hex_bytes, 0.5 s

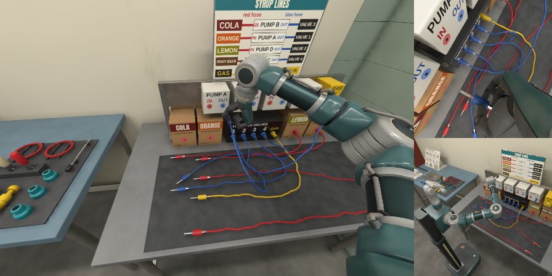R 80 338 479, -63 76 17, 78 62 10, 4, tips 18 33 106, 18 59 108, 6 45 63, -10 43 56, -22 41 51. Base. Head -6 41. Camera 567, 0 66 75, 100 0 0

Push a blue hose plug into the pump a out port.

8B480882E800800800FFF800800800800800800800800800800800800800800800800800800800800
